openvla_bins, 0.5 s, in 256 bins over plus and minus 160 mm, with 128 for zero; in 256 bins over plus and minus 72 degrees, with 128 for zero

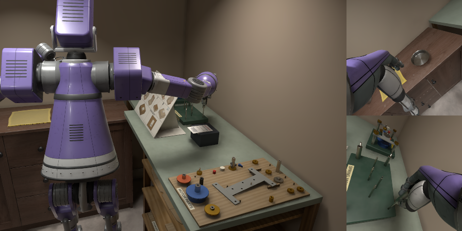R 188 -75 1717, -4 89 46, 16 -45 88, 7, tips 15 36 124, 24 58 125, 6 58 125, -10 43 56. L -628 -168 1545, -4 92 39, 18 40 -90, 96, tips 15 12 123, 21 -106 124, 4 -106 125, -13 -107 122. Base. Camera 725, 4 -92 -39

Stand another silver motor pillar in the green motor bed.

126 161 142 128 128 128 0 127 128 128 128 128 128 128 128 128 128 128 128 128 128 128 128 128 128 255 128 128 128 128 128 128 128 128 128 128 128 128 128 128 128
